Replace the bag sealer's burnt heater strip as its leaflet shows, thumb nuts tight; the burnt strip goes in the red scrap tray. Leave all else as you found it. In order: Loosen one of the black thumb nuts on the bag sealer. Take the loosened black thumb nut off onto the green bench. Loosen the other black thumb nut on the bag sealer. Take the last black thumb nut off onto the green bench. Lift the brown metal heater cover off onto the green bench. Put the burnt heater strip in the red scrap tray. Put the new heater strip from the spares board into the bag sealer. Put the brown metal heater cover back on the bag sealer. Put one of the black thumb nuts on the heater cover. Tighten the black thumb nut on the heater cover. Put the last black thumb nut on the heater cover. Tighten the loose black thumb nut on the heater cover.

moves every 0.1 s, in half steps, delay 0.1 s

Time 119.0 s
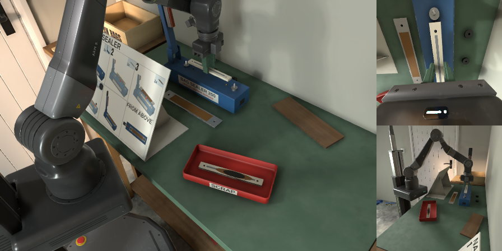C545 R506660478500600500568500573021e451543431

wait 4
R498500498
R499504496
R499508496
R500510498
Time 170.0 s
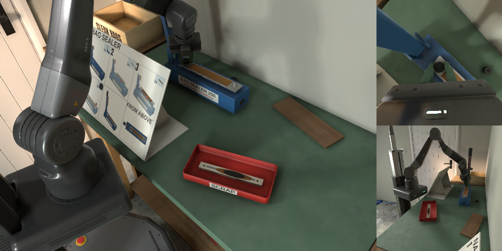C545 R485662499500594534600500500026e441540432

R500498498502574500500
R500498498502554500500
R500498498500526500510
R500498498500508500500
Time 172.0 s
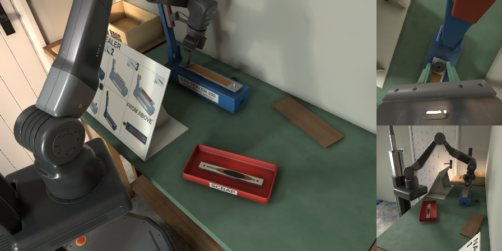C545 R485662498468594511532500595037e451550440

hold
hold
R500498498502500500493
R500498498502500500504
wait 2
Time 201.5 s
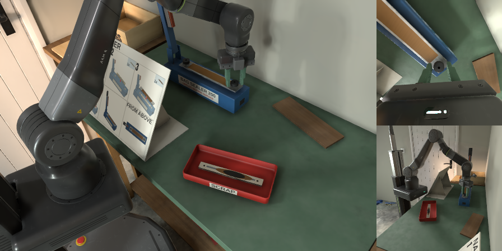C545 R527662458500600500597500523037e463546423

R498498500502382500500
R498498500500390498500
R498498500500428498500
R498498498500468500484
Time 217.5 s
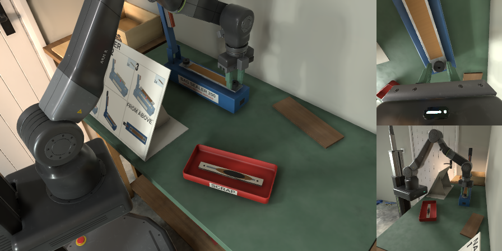C545 R527663458500600500578500563037e463546423

R500498498500428500500
R500498498500470500480
R498498498500490500500
R498498498500506500500
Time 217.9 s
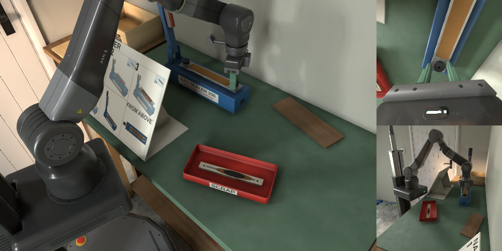C545 R527663458500600500533500594037e464546423

R498498498500550500500
R498498500500594500500
R498500500500614500500
R498500500500618500500
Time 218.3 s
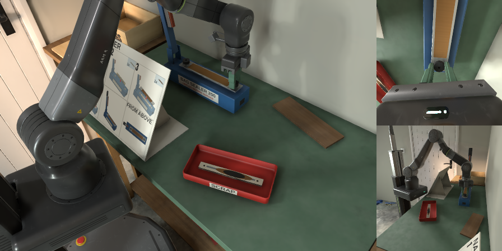C545 R527662458500600500563500577027e463546423

R498500500500618500500
R498500500500618500500
R498500500500618500500
R498500500500618500500
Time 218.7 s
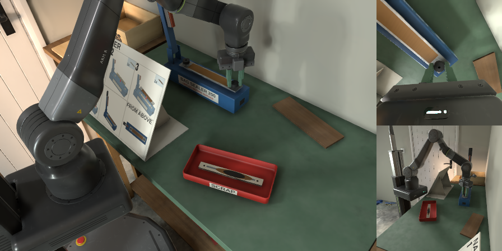C545 R527663458500600500600500500027e463546423

R498500500500618500500
R500500498500620500500
R500500498500620500500
R500500498500618500500
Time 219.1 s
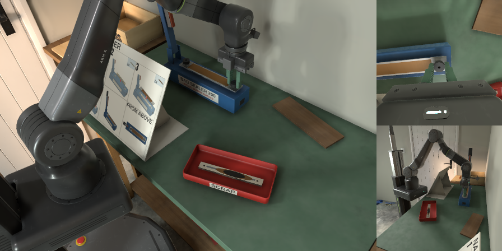C545 R527663458500600500563500422027e463546423

R500500498500618500500
R500500498500618500500
R500500498500618500500
R500500498500618500500
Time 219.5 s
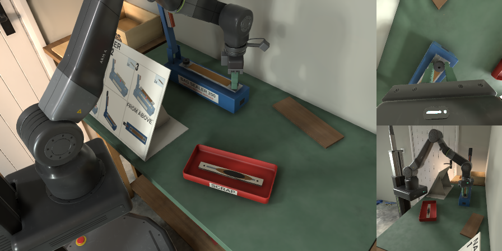C545 R527663458500600500479500402027e463546423

R498500498500620500500
R498500498500620500500
R498500498500620500500
R498500498502614500500
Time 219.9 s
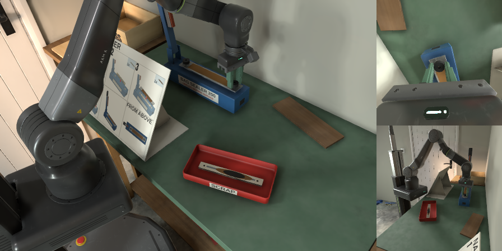C545 R527663458500600500411500454027e463546423

R498498498502574500500
R498498498500534500510
hold
R498498498500502500500
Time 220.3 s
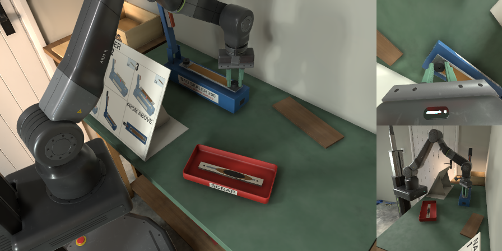C545 R527663458500600500400500507026e463546423

R498498498500474500500
R500498500500442500500
R500498500500426500500
R498500500500428500500
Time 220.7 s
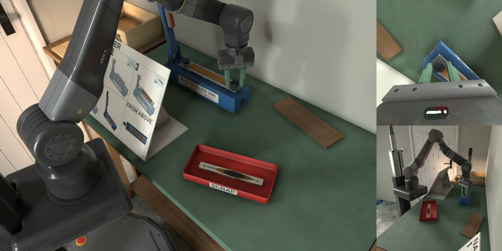C545 R527663458500600500401500486037e463546423

R498500498500454500500
R498498498500480500480
R498498498500492500500
R498498498500504500500
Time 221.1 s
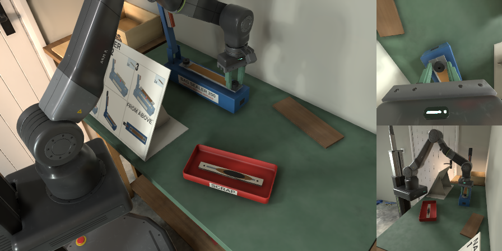C545 R527663458500600500412500452037e464546423

R498498500500534500500
R498498500500562500500
R498498498500552500500
R498498498500526500500
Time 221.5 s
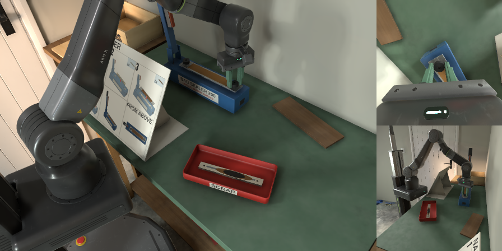C545 R527663458500600500404500471027e463546424

R498498498500510500500
hold
hold
hold
hold
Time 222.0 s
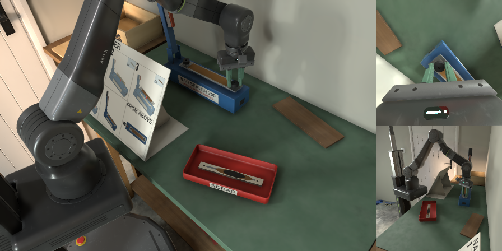C545 R527663458500600500402500483026e463546423

R498498498500502500500
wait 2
R498498498500516500500
R498498498500530500500
R498498498500536500500
R498498500500534500500
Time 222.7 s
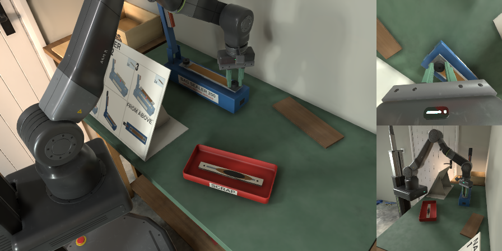C545 R527663458500600500400500493026e463546423

R498498500500524500500
hold
hold
hold
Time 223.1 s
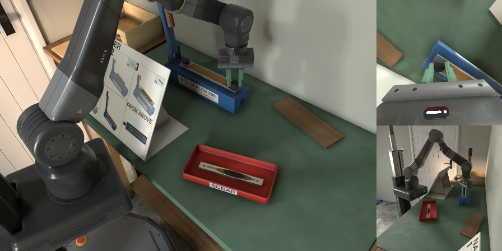C545 R527663458500600500400500508026e463546423

hold
hold
R498498498500502500514
hold
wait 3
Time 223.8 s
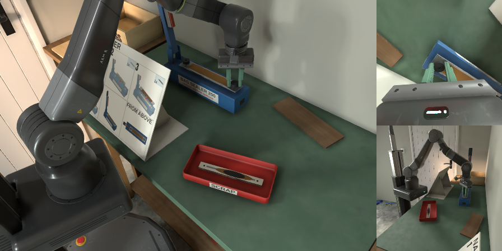C545 R527663458500600500400500509026e463546423

hold
hold
hold
R500482500
R498464498503500497500
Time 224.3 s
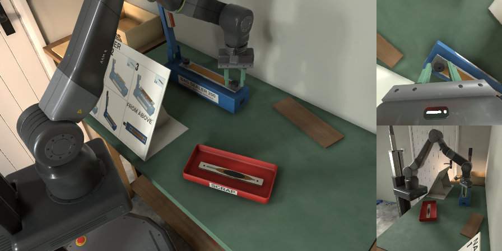C545 R527662458500600500400500509040e463546423

R497452497516500485500
R495448495527500471500
R490446490532500464500
R483448484535500462500
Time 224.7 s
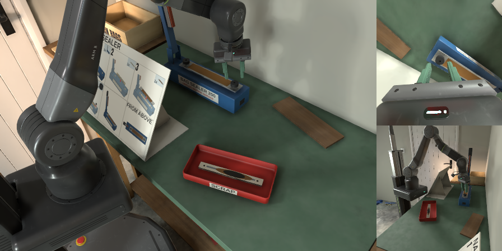C545 R527652458515598513401513510040e456538417

R478452479535500460500
R476452477535500460500
R474452478537500461500
R476454478535500462500
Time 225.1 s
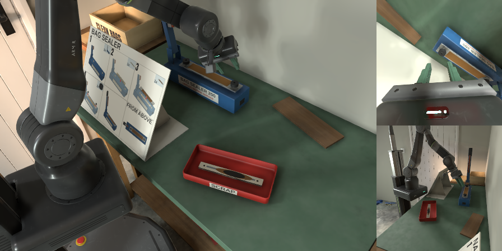C545 R522642454541583537409538517040e442526404

R478458479530500465500
R481464484524500472500
R486474489518500481500
R491482492513500488500
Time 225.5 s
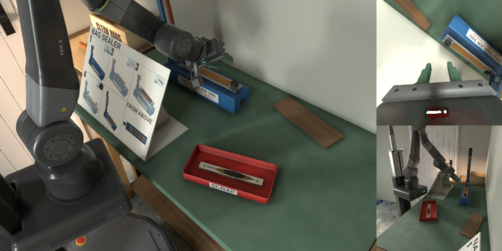C545 R517633450558562552420553527040e434522397

R497490495508500493500
hold
hold
hold
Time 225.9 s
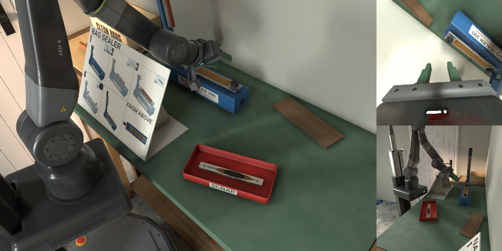C545 R517632449561557555422555529040e433522396

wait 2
R498500500
R498500502
hold
R500500500
hold
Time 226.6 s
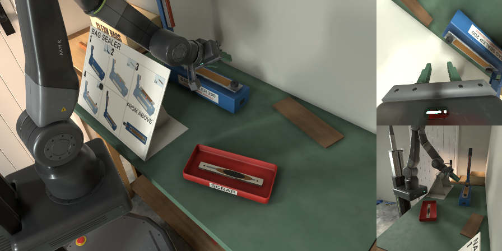C545 R517632449561557555422555529040e433522397

hold
hold
hold
hold
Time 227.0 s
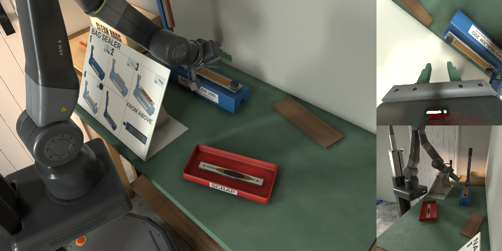C545 R517632449561557555422555529040e434522397

hold
hold
hold
hold
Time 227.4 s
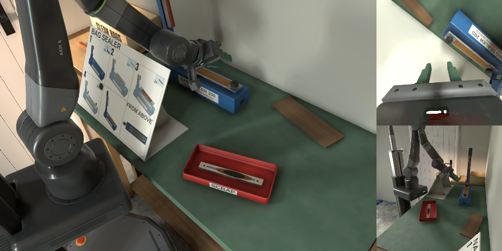C545 R517632449561557555422555529040e434522397

done
